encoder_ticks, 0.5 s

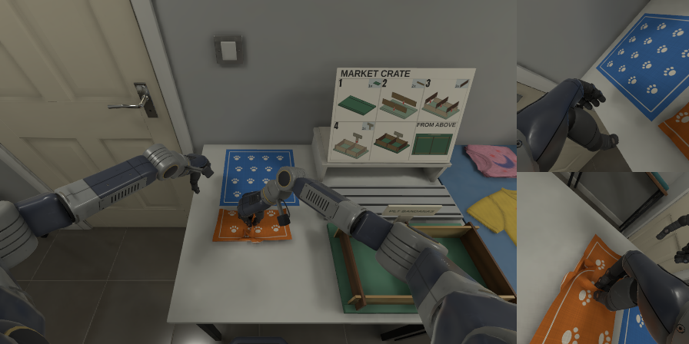R joints 14 47 -73 53 82 -57 -68, 495 25 15, 0 0 -100, -1 100 0, 0, tips 15 36 125, 21 50 126, 5 50 126, -13 47 122, -27 49 109. L joints 43 67 -100 73 51 -41 31, 605 187 95, 0 0 -100, -97 26 0, 62, tips 15 -8 124, 21 -86 126, 4 -85 126, -13 -86 121, -27 -88 109. Torso joints 671. Base. Head 0 50. Camera 111 1 728, 64 0 -77, 0 -100 0
2207,2584,1216,2647,2976,1401,1276,0,15,36,125,21,50,126,5,50,126,-13,47,122,-27,49,109,2536,2810,909,2883,2631,1584,2401,62,15,-8,124,21,-86,126,4,-85,126,-13,-86,121,-27,-88,109,671,0,0,2048,2049,2615

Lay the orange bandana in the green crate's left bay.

2241,2615,1196,2722,2971,1369,1341,0,18,61,115,20,36,119,5,43,122,-13,48,122,-27,49,109,2536,2809,909,2883,2631,1585,2401,63,15,-8,124,21,-86,126,4,-85,126,-13,-86,121,-27,-88,109,672,0,0,2048,2048,2614
